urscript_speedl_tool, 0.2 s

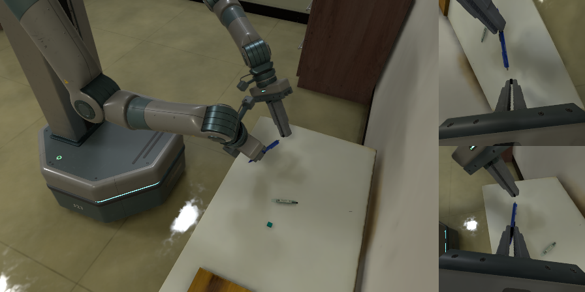R 122 677 640, 43 81 41, 69 0 -73, 10. L 222 688 746, 40 81 -42, -56 58 59, 7. Camera 748, 1 71 70, 100 -2 0

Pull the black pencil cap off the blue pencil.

speedl(in_tool([0.000, 0.000, 0.000, 0.00, 0.00, 0.00]), a=5) # right
rq_move(255) # right
speedl(in_tool([-0.027, 0.067, -0.004, -0.51, 0.01, 0.00]), a=5) # left
rq_move(255) # left
